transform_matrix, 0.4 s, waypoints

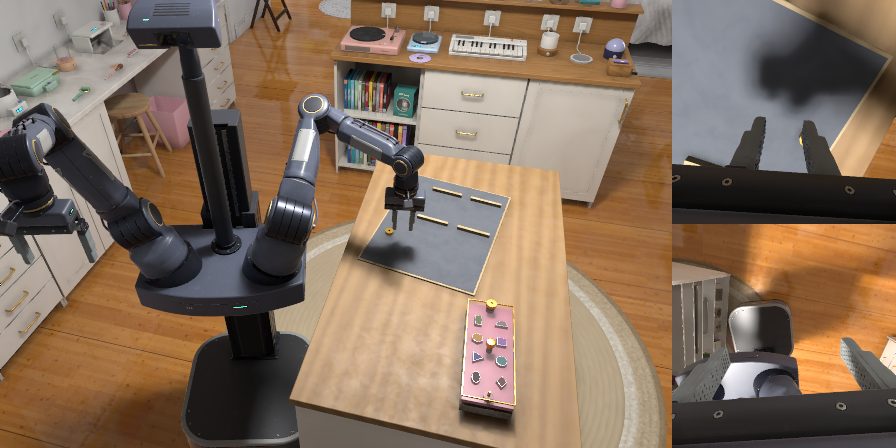R 395 -203 1284, 0 0 -100, 0 -100 0, 110. L -46 520 962, 0 0 -100, -14 -99 0, 35. Base. Camera 1144 317 1983, -76 1 -65, 2 100 -1
right matrix: 1.000 -0.001 -0.001 0.395 -0.001 -1.000 -0.001 -0.203 -0.001 0.001 -1.000 1.284; gripper: 0.110
left matrix: 0.990 -0.144 -0.002 -0.046 -0.144 -0.990 0.005 0.520 -0.002 -0.004 -1.000 0.962; gripper: 0.035
base: 0.000 0.000 0.000

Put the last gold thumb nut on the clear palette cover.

right matrix: 1.000 -0.001 0.000 0.395 -0.001 -1.000 0.001 -0.204 0.000 -0.001 -1.000 1.284
left matrix: 0.996 0.091 0.001 -0.094 0.091 -0.996 0.006 0.490 0.002 -0.006 -1.000 0.936
